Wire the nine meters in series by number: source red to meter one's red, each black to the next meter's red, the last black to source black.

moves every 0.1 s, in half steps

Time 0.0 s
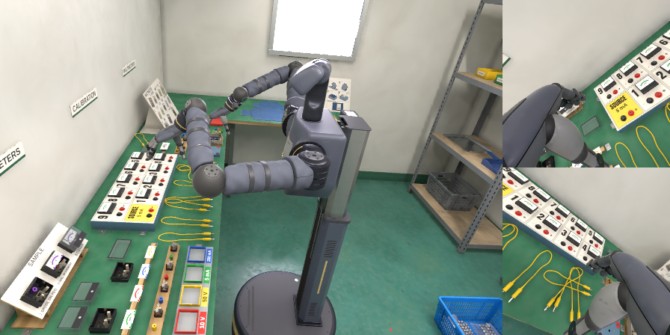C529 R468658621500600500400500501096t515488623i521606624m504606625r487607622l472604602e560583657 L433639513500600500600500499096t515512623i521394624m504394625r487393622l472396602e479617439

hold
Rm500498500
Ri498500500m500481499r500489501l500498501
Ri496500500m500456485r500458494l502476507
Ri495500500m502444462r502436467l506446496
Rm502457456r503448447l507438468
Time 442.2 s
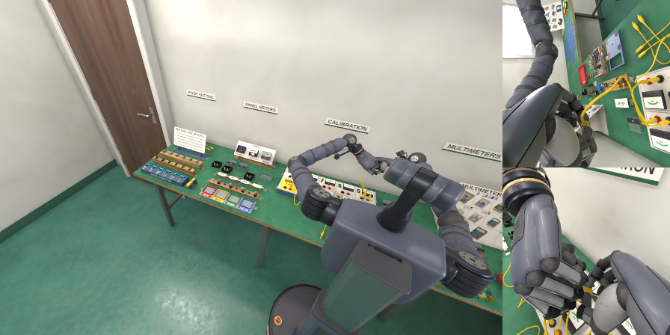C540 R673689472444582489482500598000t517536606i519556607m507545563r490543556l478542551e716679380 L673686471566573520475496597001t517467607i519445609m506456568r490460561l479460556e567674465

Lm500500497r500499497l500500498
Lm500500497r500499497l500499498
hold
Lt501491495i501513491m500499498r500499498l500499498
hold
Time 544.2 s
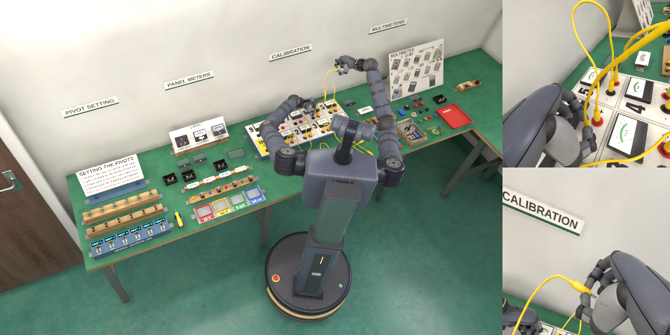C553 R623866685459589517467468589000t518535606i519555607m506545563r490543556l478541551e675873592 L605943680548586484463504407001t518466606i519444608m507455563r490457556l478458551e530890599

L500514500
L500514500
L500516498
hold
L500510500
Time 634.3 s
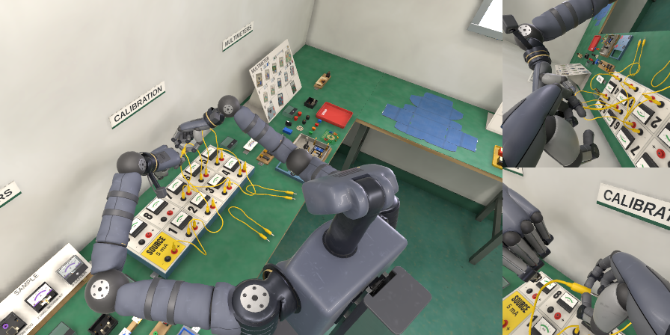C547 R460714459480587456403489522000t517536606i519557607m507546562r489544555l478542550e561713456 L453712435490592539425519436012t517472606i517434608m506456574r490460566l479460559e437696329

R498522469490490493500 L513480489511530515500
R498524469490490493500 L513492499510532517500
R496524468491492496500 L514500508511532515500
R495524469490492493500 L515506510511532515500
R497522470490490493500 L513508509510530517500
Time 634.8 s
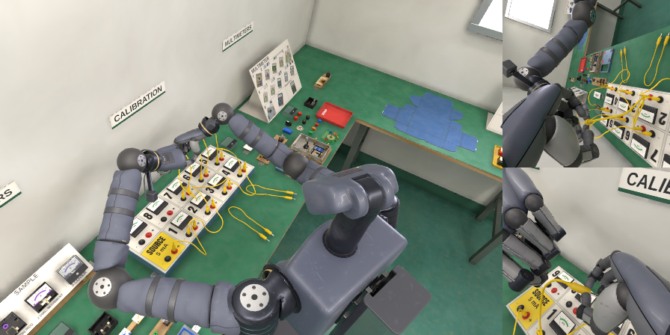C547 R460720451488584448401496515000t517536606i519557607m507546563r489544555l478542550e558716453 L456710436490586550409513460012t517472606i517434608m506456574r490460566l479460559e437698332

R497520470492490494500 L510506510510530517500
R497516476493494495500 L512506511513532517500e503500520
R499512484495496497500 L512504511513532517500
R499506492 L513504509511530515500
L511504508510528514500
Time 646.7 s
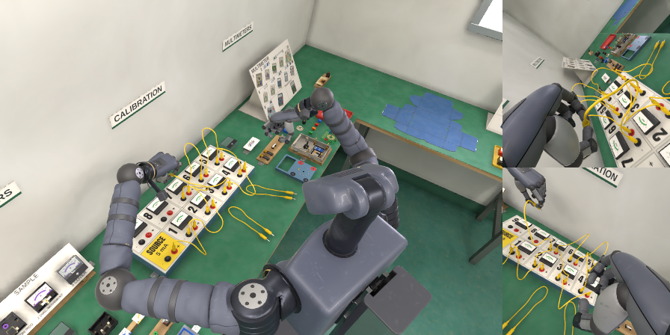C547 R541703471489597479411500546014t517526606i517567608m506543574r490540566l479539560e622715468 L451728445505593537442533426002t518466607i519444609m507455563r490457556l478458551e438705334

R539490501504506498500e551472495 L489508502484470481500t502480487
R516496502e532480496 L486508502486470482500i505522482e497484498
R504500501 L486510502487472481500e497484498
L486508502485472480500e498488499
L489514502485470480500
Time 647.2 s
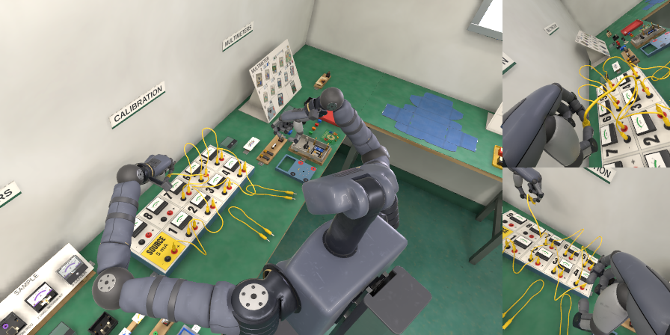C547 R546702472489598482412500548014t517526606i517567608m506543574r490540566l479539560e630711467 L448731445514595526470530409002t519466607i519444609m507455563r490457556l478458551e438702333

L490520503485470480500
L492536501484470481500
L492552501486472482500
L492568501487472481500
R500500500501500498500 L492578501485470480500
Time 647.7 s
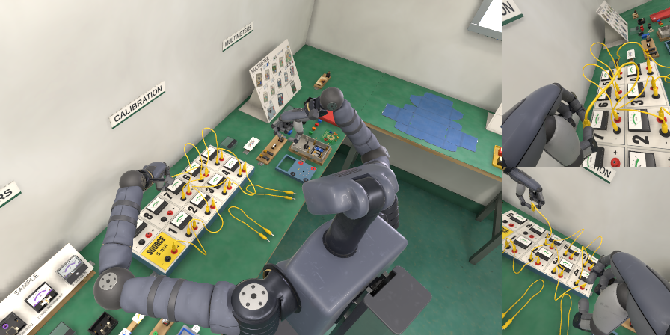C547 R546702472489598481412500548014t517526606i517567608m506543574r490540566l479539560e630711467 L446742446525595519500519402002t519466607i519445609m507455563r490457556l478458551e438704334

L494580501486470482500t500479486e504516508
L497580500487474483500e505516511
L496572502490480486500
L497566500493484490500
L497550500
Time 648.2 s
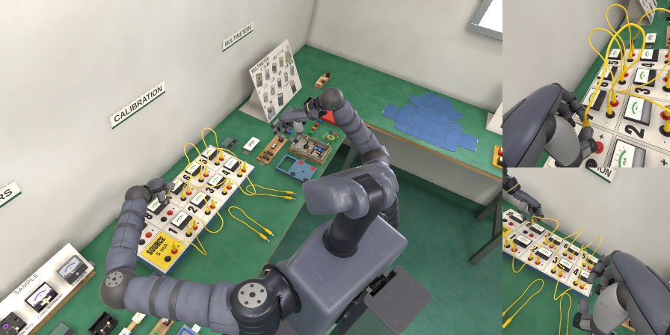C547 R546702472490598482412500548014t517526606i517567608m506543574r490540566l479539560e630711467 L445762446536592515524507403002t518466607i519444609m507455563r490457556l478458551e440710336

L500532500498498499500
L500514500
hold
hold
hold
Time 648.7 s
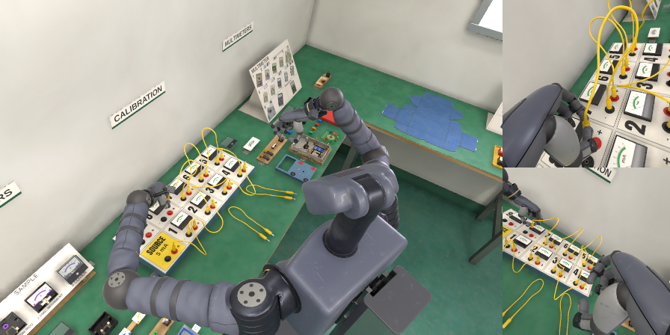C547 R546702472490598482412500548014t517526606i517567608m506543574r490540566l479539560e630711467 L445766446536592515525506403002t518466607i519444609m507455563r490457556l478458551e440712337

L500508497500500493500
L500518497502500484500
L500528497504500478500
L498532499505502479500
L498526499502502487500
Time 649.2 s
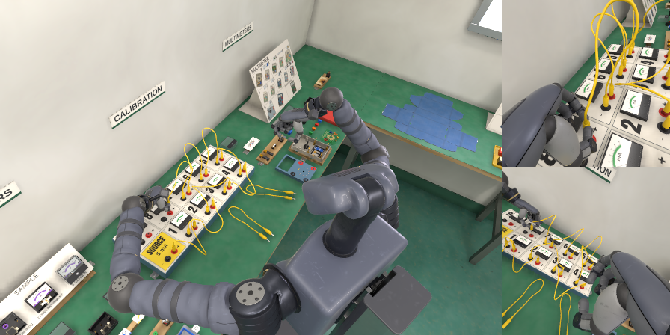C547 R546702472490598482412500548014t517526606i517567608m506543574r490540566l479539560e630711467 L446771446548586516525505403002t518466607i519444609m507455563r490457556l478458551e443718337

L500516500501500496500
L502508501
L501504498
hold
hold
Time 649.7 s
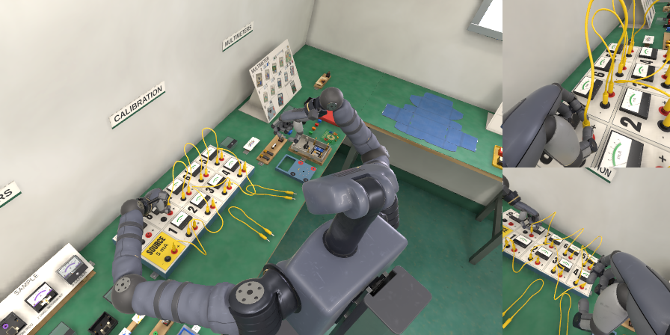C547 R546702472490598482412500548014t517526606i517567608m506543574r490540566l479539560e630711467 L446774445550585517525505403002t518466607i519444609m507455563r490457556l478458551e443720337

hold
hold
L502500501502500497500
L500500503502502494500
hold
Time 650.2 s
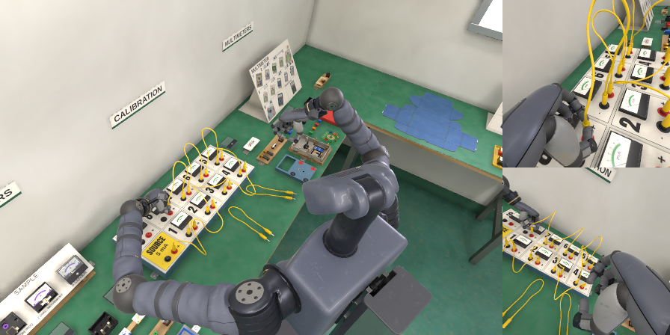C547 R546702472490598482412500548014t517526606i517567608m506543574r490540566l479539560e630711467 L446774446552584517524505403002t518466607i519444609m507455563r490457556l478458551e444721338

L500498500501500498500
hold
hold
L500500500
L500504500
L500508500
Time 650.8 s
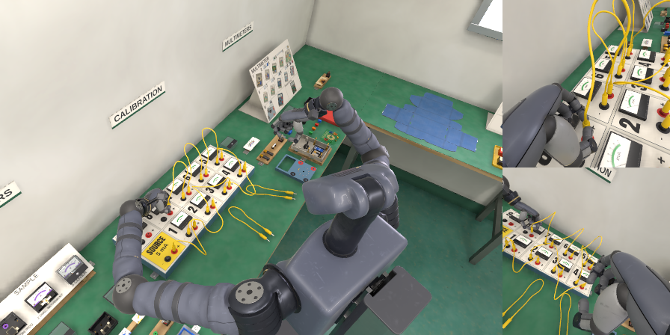C547 R546702472490598482412500548014t517526606i517567608m506543574r490540566l479539560e630711467 L446774446552583518524505403002t518466607i519444609m507455563r490457556l478458551e444721338

L500508500
L500508500
L500508500
L500508500
L500508500
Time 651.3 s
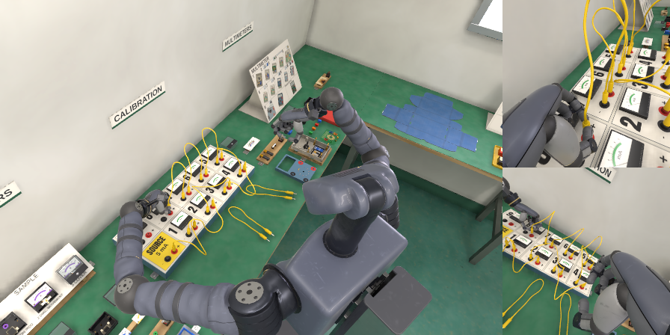C547 R546702472490598482412500548014t517526606i517567608m506543574r490540566l479539560e630711467 L446775446552583518524505403002t518466607i519444609m507455563r490457556l478458551e445722338

R499500502 L500510500
L500512500
hold
L502508501
L500508500
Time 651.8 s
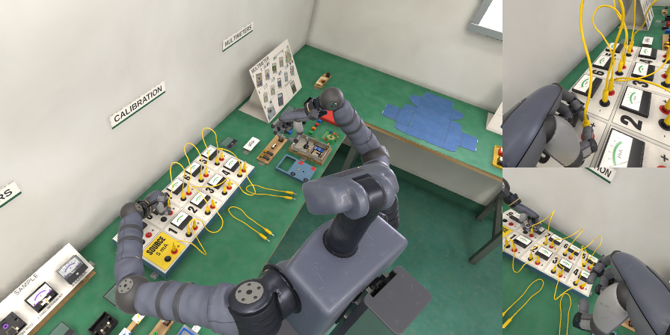C547 R546702472490598482412500548014t517526606i517567608m506543574r490540566l479539560e630711467 L446776446552583518525505403002t518466607i519444609m507455563r490457556l478458551e445723338

L500510500
hold
L502510501
hold
L502506501
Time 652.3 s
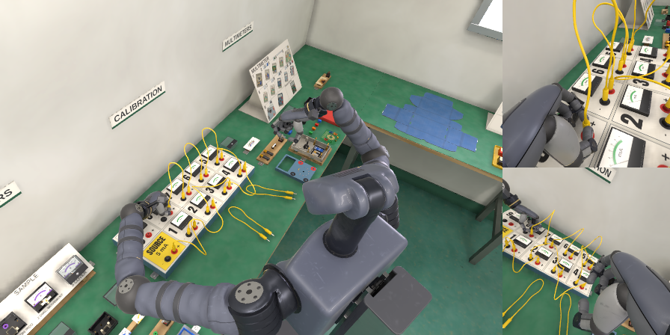C547 R546702472490598482412500548014t517526606i517567608m506543574r490540566l479539560e630711467 L446778446552583518525505403002t518466607i519444609m507455563r490457556l478458551e445723339

hold
hold
hold
L500500500t500481487i505521484
Lt499487492i503515490
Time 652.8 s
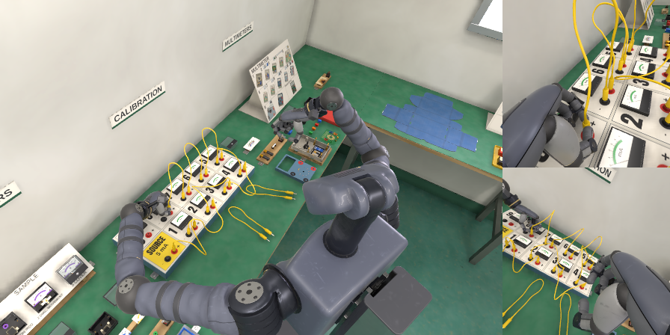C547 R546702472490598482412500548014t517526606i517567608m506543574r490540566l479539560e630711467 L446778446552583517525505403002t518466607i519444609m507455563r490457556l478458551e445723339

Lt500495497i501506497
Lt500501500i500499500
Lt500502500i499498500
Lt500504500i499496500
Lt500505500i499496499
Li500494499m500501505r500502504l501502502
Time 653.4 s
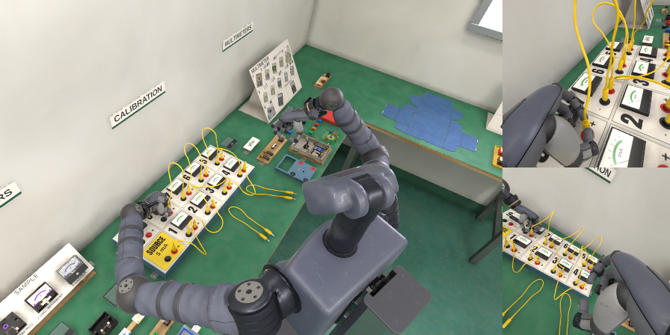C547 R546702472490598482412500548014t517526606i517567608m506543574r490540566l479539560e630711467 L446778446552583518524505403007t518470607i518441609m507455563r490457556l478458551e445723339

Lt500499500i500496499m500501506r500501504l501503503
L500498500499500502500m500500506r500502507l501502504
L500494500496500509500m499500506l500501503
L500488500492500521500m499500505r500500504l500499504
L500484500489500529500i500501500m500501504r500500502l500500503
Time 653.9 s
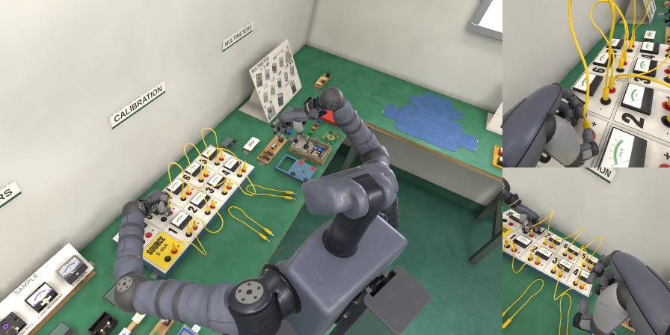C547 R546702472490598482412500548014t517526606i517567608m506543574r490540566l479539560e630711467 L445777446548586516524504403008t518469607i518437608m506456571r490460563l479461555e444720339

L500482500487498532500m500500502r500500502l500500503
L501484498488498531500r500500502
L500486500489500526500m500500501r500500502
L500492500492500514500
L500496500497500505500l501500501
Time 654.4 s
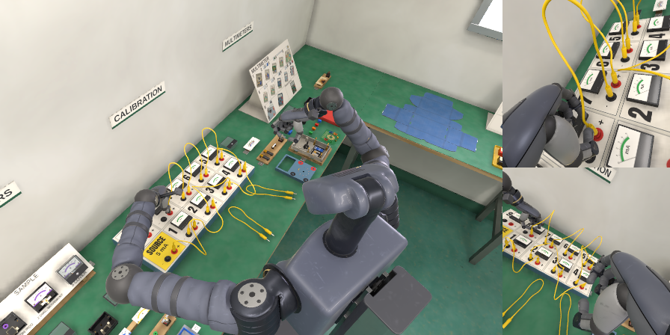C547 R546702472490598482412500548014t517526606i517567608m506543574r490540566l479539560e630711467 L445773445524597506524500403007t518469607i518437608m506457574r490459566l478461559e441711340

hold
Lt499496500i500504500
Lt499495500i500505500
Li501505500
Li500505500
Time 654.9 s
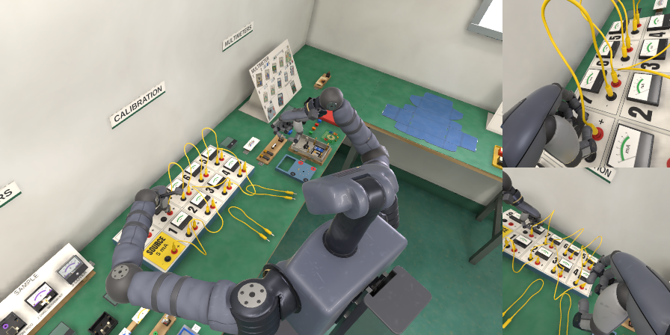C547 R546702472490598482412500548014t517526606i517567608m506543574r490540566l479539560e630711467 L444773445524597506524500403001t517465607i518442608m506457574r490459566l479461560e441711340

Li501505500
Lt500499500i500505500
Lt501498499i501505499
Lt501497500i501505499
Lt500496499i500503499
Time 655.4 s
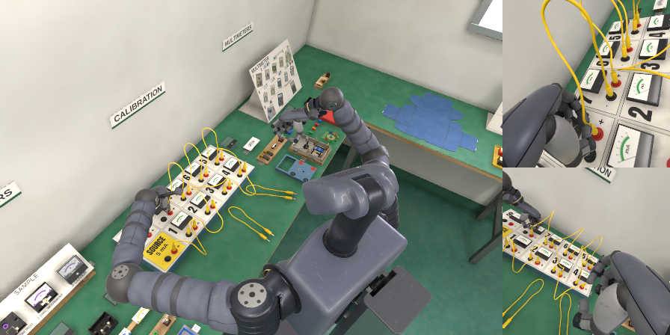C547 R546702472490598482412500548014t517526606i517567608m506543574r490540566l479539560e630711467 L445773445524597506524500403000t517463607i519447608m506457574r490459566l479461560e441711340

Lt500499499i500502499
Lt501495497i501505497m500500498r500500498l500500499
Lt501495497m500500497r500500497l500500497
Lm500500497
Lm500500497r500500497
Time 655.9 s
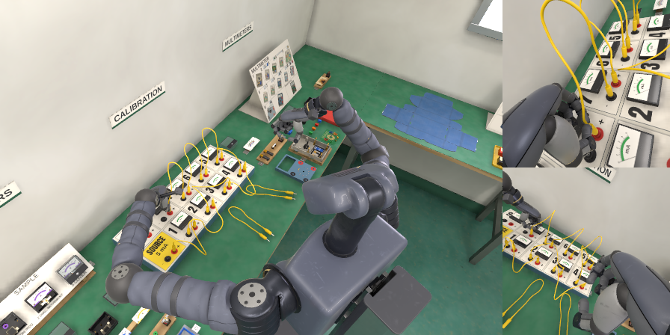C547 R546702472490598482412500548014t517526606i517567608m506543574r490540566l479539560e630711467 L444773445524597506524500403000t518463607i519447608m506457572r490459564l479461558e441711340

Li501506496m500500497r500500497l500499498
Lt501494497m500500497l500499498
Lt501493497i501507496m500500497r500500497l500499498
L502502501t501492496i501508495m500500497l500499498
L502506501m500500497r500499497l500499498
L503512500t501491495m500500497l500499498
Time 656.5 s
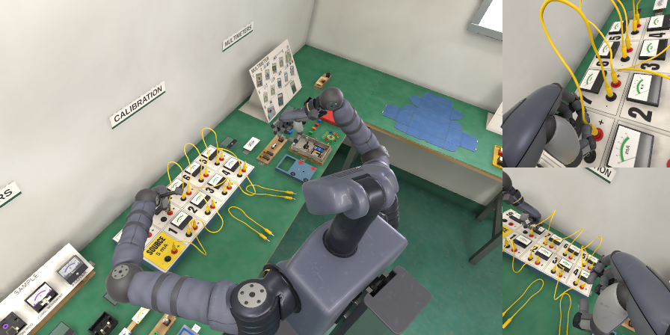C547 R546702472490598482412500548014t517526606i517567608m506543574r490540566l479539560e630711467 L445773446524597506524500403000t518463607i520447608m506457566r490459559l478459554e441711341

L501518498i501509495m500499498r500499498l500499498
L501524498
L501528498m500499498r499499498l500500498
L501530498e502504504
L504530498
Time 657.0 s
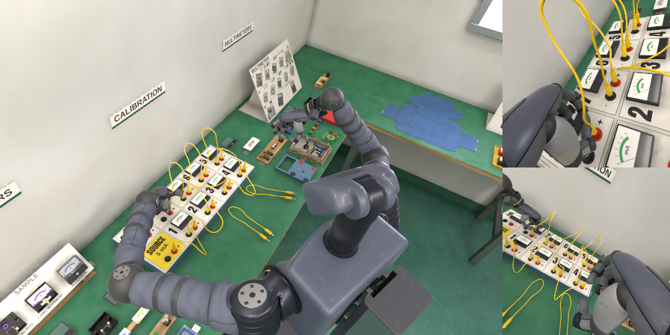C547 R546702471490598482412500548014t517526606i517567608m506543574r490540566l479539560e630711467 L445775446524597507525501403000t517464606i521447608m506455563r490458556l478458551e442712341

L504536498
L504542498
L502546497
L503546495
hold
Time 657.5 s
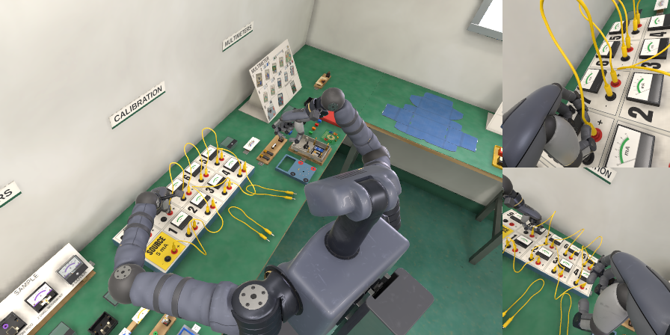C547 R547702471490598482412499548014t517526606i517567608m506543574r490540566l479539560e630711467 L445775446523597508525502403000t517464604i521447607m506455563r490458556l478458551e442712341

hold
hold
L503552495
L505558493
hold
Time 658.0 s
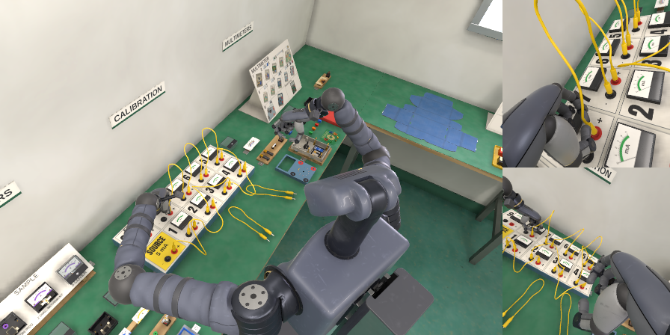C547 R547702471490598482412500548014t517526606i517567608m506543574r490540566l479539560e630711467 L445777446523597508525502403000t517464604i521447606m506455563r490458556l478458551e442713341

hold
hold
hold
L504526498
L502506501i500509497r500499500
L500502503t501494499i499505498m500500503r500500502l501501501
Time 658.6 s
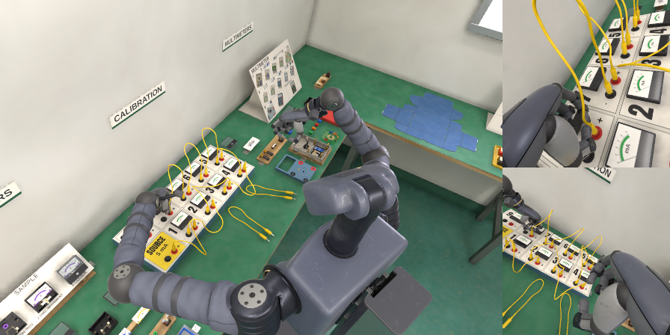C547 R546702472490598482412500548014t517526606i517567608m506543574r490540566l479539560e630711467 L444776446524597506524500403000t517465605i521448607m506455563r490457556l478458551e442712341

L502502501t501502501i498495499m500501506r500501503l501501503
L503500500t500506502i496488500m500501511r500502508l501502507
L502498501t501508502i498486500r500501505l500501505
L493494500t500507501i498490501
L481486496t500503499i499496500r500500502l500500502
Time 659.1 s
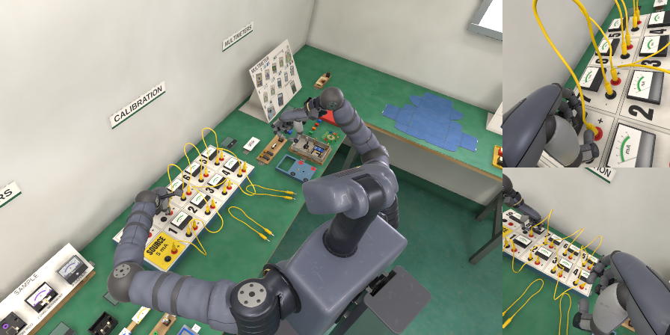C547 R546702472490598482412500548014t517526606i517567608m506543574r490540566l479539560e630711467 L444776446524597505524499403012t517472607i518434607m506456574r490459563l478460557e442712341

L471468492t500500499
L467446491r500500502
L469424492r500500502l501500502e488460489
L476408493
L483398490r500501501
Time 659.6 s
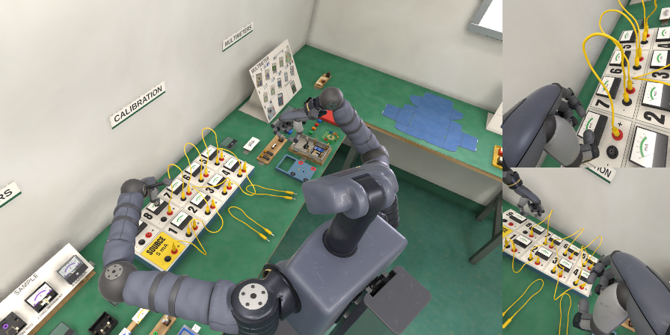C547 R546702472490598482412500548014t517526606i517567608m506543574r490540566l479539560e630711467 L437760444524597506524500403011t517472606i517434607m506456574r490459566l479461559e439704338

L490396486
L498396479499498502500
L507398470
L511400464500498503500e491452464
L512402459e492454463
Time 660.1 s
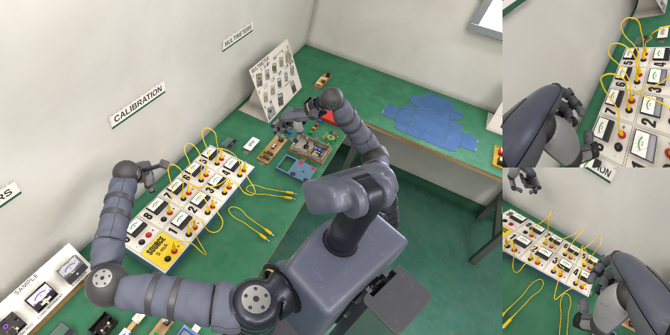C547 R546702472490598482412500548014t517526606i517567608m506543574r490540566l479539560e630711467 L437730436522597506526501403011t517471606i517434607m506456574r490460566l479461560e437693331

L517412448500498500500e495460455
L522428435498496499500
L527442421499498502500
L530448411499498502500
L533454406
